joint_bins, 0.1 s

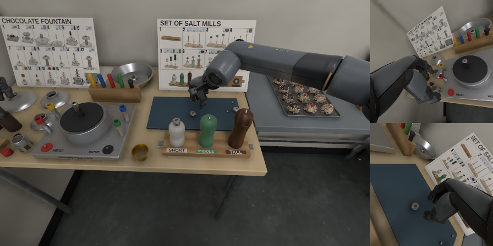R joints 80 52 -80 84 -108 49 -151, 640 -53 936, 2 -7 -100, 90 43 -1, 32, tips 17 23 124, 26 70 124, 6 71 124, -13 41 67. L joints 56 134 -56 117 -81 53 -142, 444 444 1106, 0 1 -100, -89 -46 0, 56, tips 17 -10 124, 27 -83 125, 6 -83 124, -13 -40 66. Torso joints 638. Base. Head 0 49. Camera 128 0 1390, 66 0 -75, 0 -100 0

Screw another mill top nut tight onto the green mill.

125 126 127 127 126 124 129 84 128 128 128 128 128 128 128 128 128 128 128 128 128 128 127 128 128 128 127 148 128 128 128 128 128 128 128 128 128 128 128 128 128 128 128 128 128 128
